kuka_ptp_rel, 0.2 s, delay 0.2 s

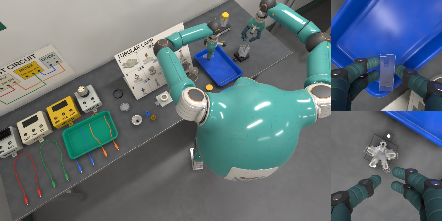R joints 83 42 -60 70 -97 92 162, 570 -155 135, 0 6 -100, 49 87 6, 15, tips 0 -17 146, 12 16 147, -12 14 146. L joints 83 41 -72 89 -97 80 -133, 497 73 82, 4 -8 -100, -95 29 -6, 21, tips 0 20 146, 12 -18 147, -12 -18 146. Torso joints 478. Base. Camera -281 307 1074, 39 4 -92, -1 -100 -5

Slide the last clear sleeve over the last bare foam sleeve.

R: PTP_REL {A1 -1.11, A2 1.96, A3 1.35, A4 3.06, A5 1.36, A6 -1.54, A7 -10.68}
R: GRIP(17.5)
L: PTP_REL {A1 -0.91, A2 0.91, A3 1.76, A4 1.58, A5 -0.11, A6 -1.35, A7 12.75}
L: GRIP(17.9)
